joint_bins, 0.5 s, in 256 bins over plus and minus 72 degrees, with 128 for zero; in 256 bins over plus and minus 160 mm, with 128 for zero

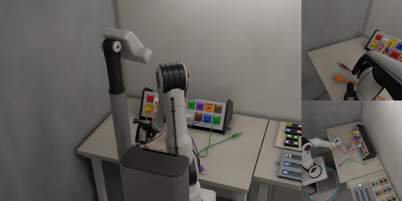R joints -32 7 141 109 22 -103, 401 352 52, -21 37 -91, 88 47 -1, 16, tips 24 40 155, 24 93 156, 9 62 105, -14 57 94, -30 55 85. Torso joints 454. Base. Camera -949 -362 1178, 79 36 -50, 38 -92 -7

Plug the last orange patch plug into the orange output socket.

120 132 128 152 125 109 30 128 128 128 128 128 128 128 128 128 128 128 128 128 128 128 128 128 128 128
